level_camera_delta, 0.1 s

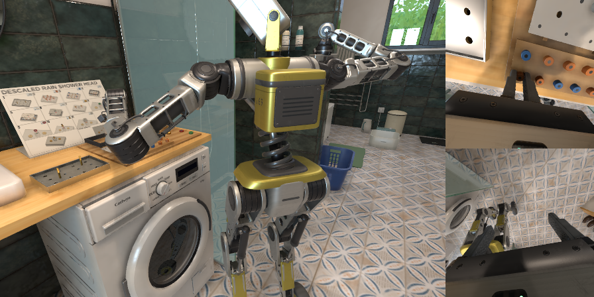R 428 127 1073, 0 100 0, 97 0 25, 110. L -366 337 808, 0 100 0, 56 0 83, 14. Base. Camera 1257, -1 37 93, 100 2 0

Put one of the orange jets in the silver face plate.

R500500500 L500494500500500500486 B500500500
